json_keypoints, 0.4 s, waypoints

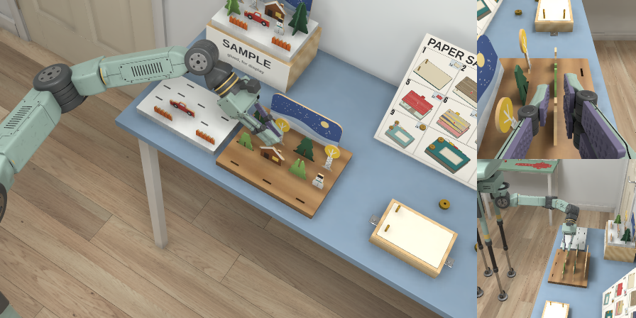R 737 -433 108, -7 -83 -55, -100 8 0, 16. Base. Camera -33 -696 1201, 51 23 -83, 48 -88 5
{"arm": {"points": [745.6, -333.4, 173.8, 755.3, -434.9, 108.0, 719.4, -432.0, 108.1]}, "base": [0.0, 0.0, 0.000]}

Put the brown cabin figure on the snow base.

{"arm": {"points": [745.7, -334.5, 127.9, 756.2, -436.5, 63.0, 720.3, -433.8, 62.9]}, "base": [-0.1, 0.0, 0.000]}
